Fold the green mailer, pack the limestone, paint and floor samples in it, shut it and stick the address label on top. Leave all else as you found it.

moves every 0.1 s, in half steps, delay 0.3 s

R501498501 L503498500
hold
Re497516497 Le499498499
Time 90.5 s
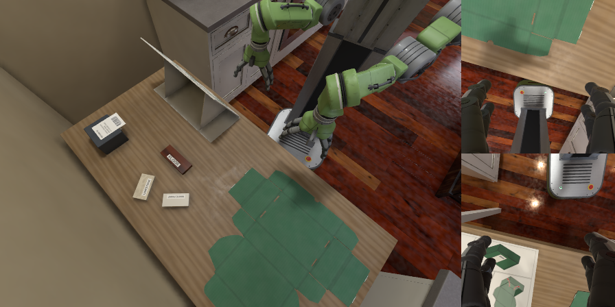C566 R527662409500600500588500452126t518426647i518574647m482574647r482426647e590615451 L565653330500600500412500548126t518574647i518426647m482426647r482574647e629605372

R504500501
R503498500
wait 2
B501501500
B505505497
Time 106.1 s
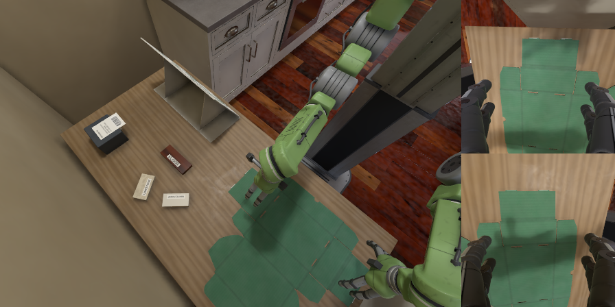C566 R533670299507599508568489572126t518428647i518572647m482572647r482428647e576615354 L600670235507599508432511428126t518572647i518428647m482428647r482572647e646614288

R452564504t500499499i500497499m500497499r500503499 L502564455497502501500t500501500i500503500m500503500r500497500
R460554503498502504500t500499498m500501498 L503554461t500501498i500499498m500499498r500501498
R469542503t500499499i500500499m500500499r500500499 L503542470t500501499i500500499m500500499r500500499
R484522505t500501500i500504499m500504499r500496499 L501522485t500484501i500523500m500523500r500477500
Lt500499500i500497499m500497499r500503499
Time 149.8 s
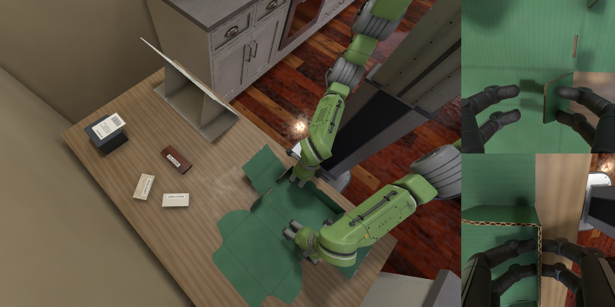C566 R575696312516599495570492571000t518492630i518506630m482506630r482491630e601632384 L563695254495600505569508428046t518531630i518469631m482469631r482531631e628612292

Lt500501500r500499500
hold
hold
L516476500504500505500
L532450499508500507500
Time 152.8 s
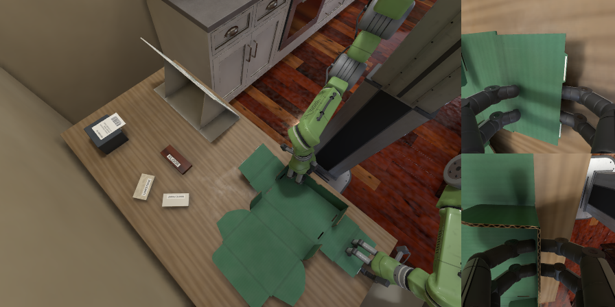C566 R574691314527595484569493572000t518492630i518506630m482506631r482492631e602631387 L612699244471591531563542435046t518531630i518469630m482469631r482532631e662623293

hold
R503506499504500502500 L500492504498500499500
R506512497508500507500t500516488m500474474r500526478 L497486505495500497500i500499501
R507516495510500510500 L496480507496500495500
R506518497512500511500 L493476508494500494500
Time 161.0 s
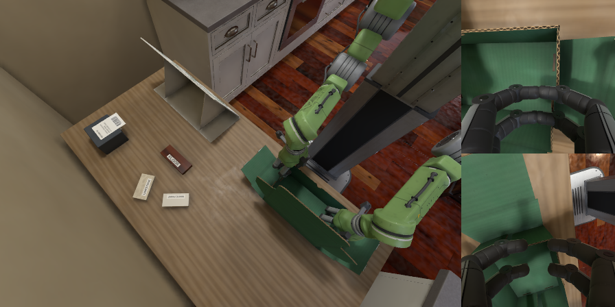C566 R557679319516598494586489550024t519480630i518520631m482520630r482480630e597626381 L590690269486598512568519429000t519506628i518496628m482494629r482504628e659622308

R414498528505538498500
R414498528505538498500 Lm500527479
R416498529504536500500
R426502528504536500500e458500493 Le497500496
R440506527504536500500
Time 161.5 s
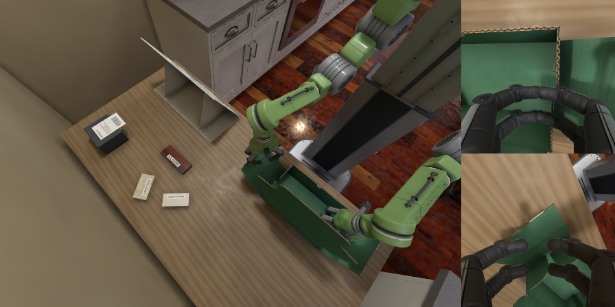C566 R533679327517598493597484517024t519480630i518520631m482520630r482480630e587623376 L590690269486598512568519429000t518505629i518496629m482494630r482504629e659622308

R456510526504536500500 L502512501
R470514525504536500500
R478516524504538500500
R479518525503538499500
R483522523503536499500e497500505 Le497510496
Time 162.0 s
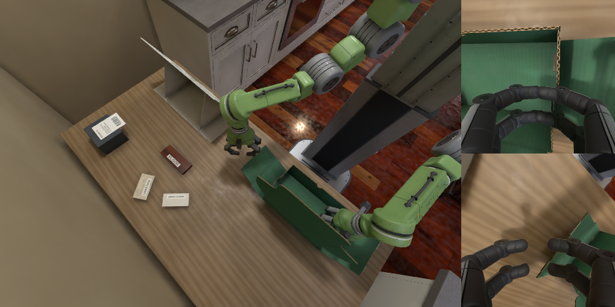C566 R516681335516598491597483482024t519480630i518520631m482520630r482480630e575622375 L590690269486598512568519429000t518505629i518496629m482494630r482504629e659622309

R491528520504536497500
R506538515503536499500
R515546510504536500500
R519546508503532499500
R518536505503524499500
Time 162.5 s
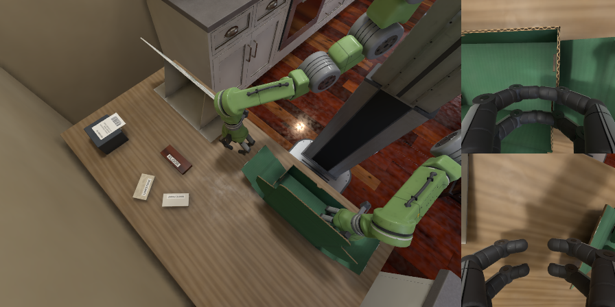C566 R512687341514598488584482449024t519480630i518520631m482520630r482480630e574622377 L590690269486598512568518429000t518505629i518496629m482494630r482504629e659623309

R511520504502514501500
hold
R501500498
hold
hold
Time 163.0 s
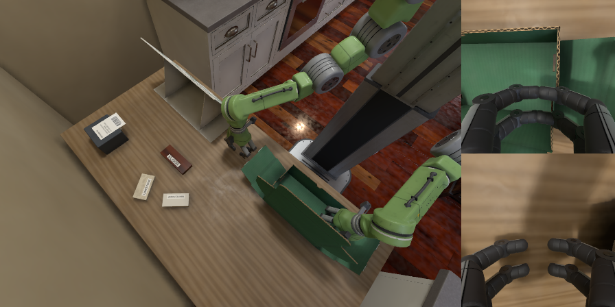C566 R515697343512598488571483431024t519480630i518520631m482520630r482480630e578626379 L590690269486598512568519429000t518505629i518496629m482494630r482504629e659623308

hold
hold
R501500498
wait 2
R501498498
hold
R509492491
R522480480
R529466472
R531456469
R534452466
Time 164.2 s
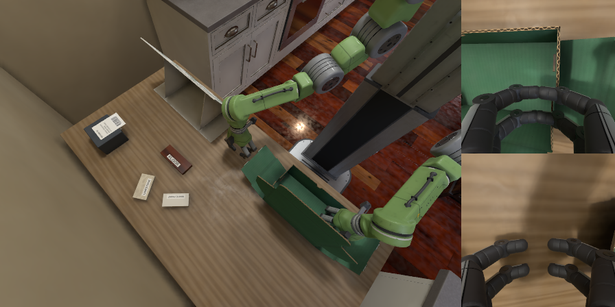C566 R515696343512598488571483431024t519480630i518520631m482520630r482480630e579626379 L590690269486598512568519429000t518505629i518496629m482494630r482504629e659623308

R538458464i500501500
R542464461m500501501
R546470457501500498500
R545474454
R545480454i500501500
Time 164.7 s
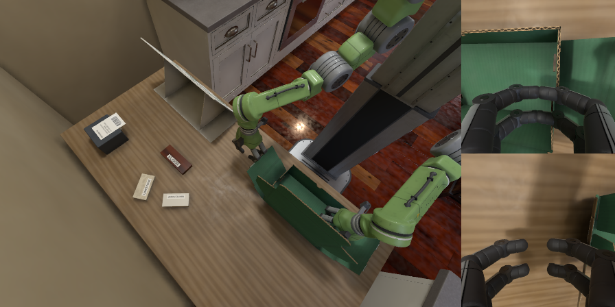C566 R524684334511599487571483431023t519480630i518519630m482519630r482480630e584623379 L590690269486598512568519429000t518505629i518496629m482494630r482504629e659623308

R545486454
R548494453i500501500
R544498456
R539500462
R534502466
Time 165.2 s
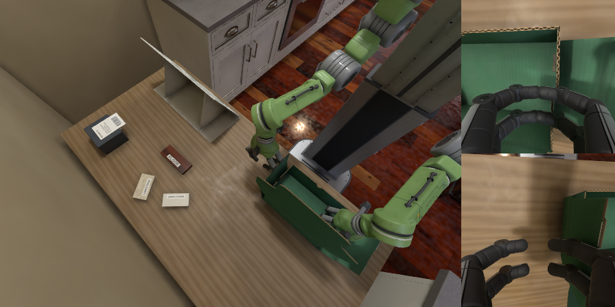C566 R536678322512599488571483431024t519480630i518520630m482520631r482480630e589621377 L590690269486598512568519429000t518505629i518496629m482494630r482504629e659623308

R532508470
R529516472
R525518475i500501501
R519514481m500501500
hold
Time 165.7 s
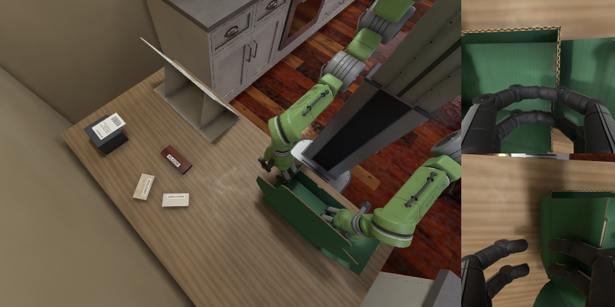C566 R547678312512599488571483431024t519480630i518520630m482520631r482480630e591621376 L590690269486598512568519429000t518505629i518496629m482494630r482504629e659623308

Ri500502501
hold
hold
R506508494498500499500t500494500i500508501m500507500r500494500
R511514488497500496500t500488502i500515500m500514500r500489500
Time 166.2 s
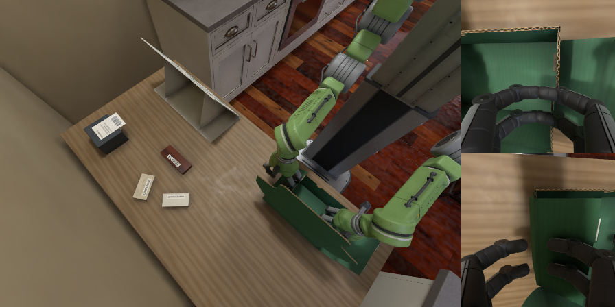C566 R550681309512598488571482431023t519480630i518519631m482519631r482480630e592621375 L590690269486598512568519429000t518505629i518496629m482494630r482504629e659623308

R514520487497500496500i500517500m500515500
R513524489t500494501i500514499m500513499
R509528491
R508528493502500501500t500500499m500505500
R508528493504500505500t500501498i500503501m500502501
